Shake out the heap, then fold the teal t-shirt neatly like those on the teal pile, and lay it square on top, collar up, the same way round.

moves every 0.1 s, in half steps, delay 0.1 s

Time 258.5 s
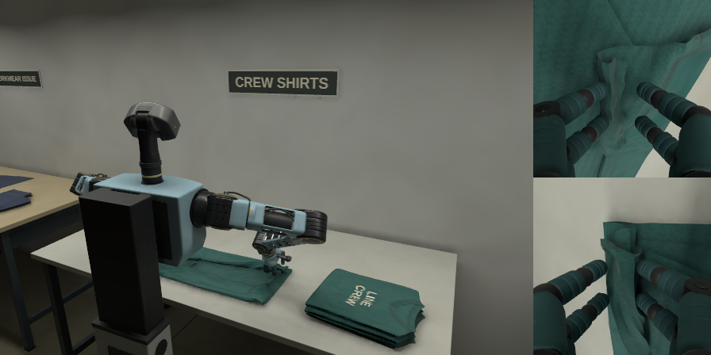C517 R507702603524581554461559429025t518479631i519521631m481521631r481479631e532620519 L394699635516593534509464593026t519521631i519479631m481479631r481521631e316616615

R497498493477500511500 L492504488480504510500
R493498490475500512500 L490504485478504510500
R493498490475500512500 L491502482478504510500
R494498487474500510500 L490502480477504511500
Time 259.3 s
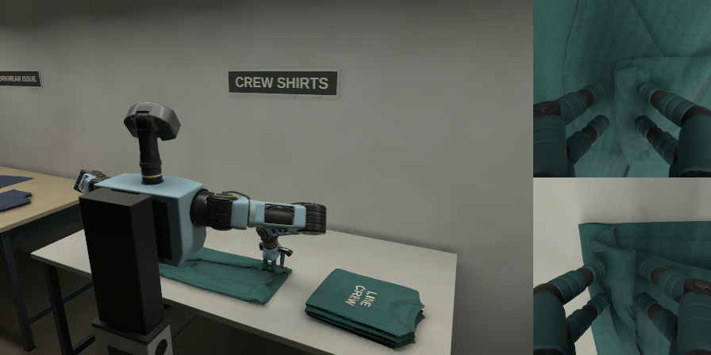C517 R506703600513595529455531416025t518479631i519521631m481521631r481479631e532616525 L391700629505599510515490598025t519521631i519479631m481479631r481521631e319614618

R491498482474500510500 L491500473478504510500
R490498478474500510500 L490500469478502510500
R489498477475500512500 L489500468477502511500
R488498475475500512500 L488502466477502511500
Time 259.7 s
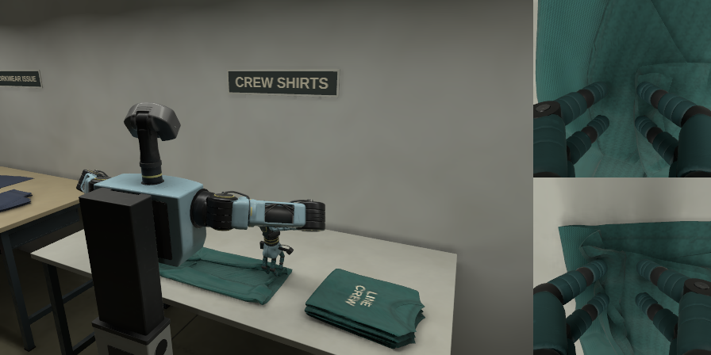C517 R504703597506599513453515413025t518479631i519521631m481521631r481479631e532615528 L390700624499600496518504598025t519521631i519479631m481479631r481521631e321614619

R487498473475500512500 L488502466477504511500
R485498469476500509500 L489500463479504508500
R481498465480500510500 L487498460483504506500
R477498458482500509500 L486496453487506504500
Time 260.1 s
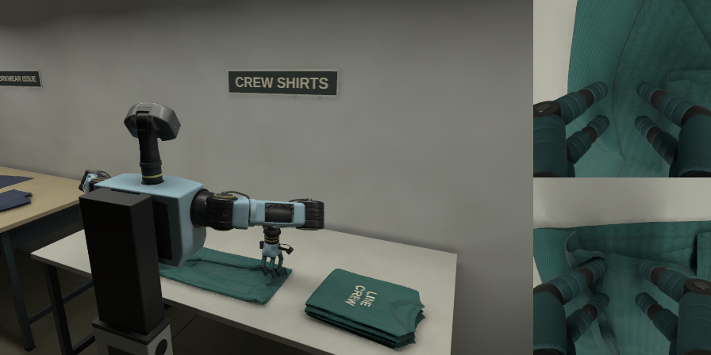C517 R502703592499600498453498412025t518479631i519521631m481521631r481479631e532615530 L388701618492598483519518596025t519521631i519479631m481479631r481521631e323615620

R475496452484500508500 L487494451488506503500
R476494454486500507500 L488492452488506503500
R480494459487500506500t500499500i500501500m500501500r500499500 L490492460488506503500t500501500i500499500m500499500r500501500e504494503
R484490468491500504500 L491490471e498492501
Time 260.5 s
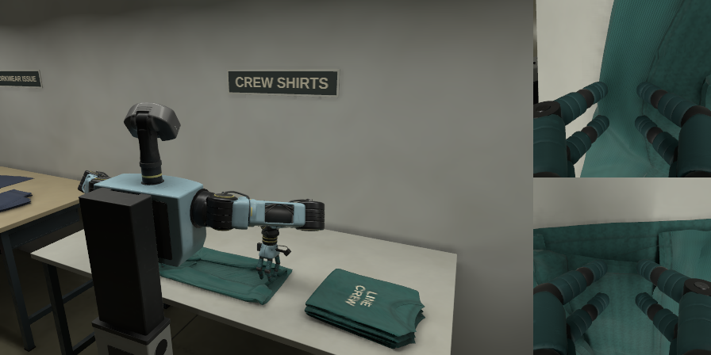C517 R498702585494599488453487413025t518479631i519521631m481521631r481479631e532615528 L386700610490596476521526594025t519521631i519479631m481479631r481521631e322615619

R487484473t500498500i500502500m500502500r500498500 L492486479496506502500t500502500i500498500m500498500r500502500
R490476478m500501500 L492478484498506501500
R490468480t500498500i500502500m500502500r500498500 L493470486497506499500t500502500i500498500m500498500r500502500
R491460482 L495464489499506498500
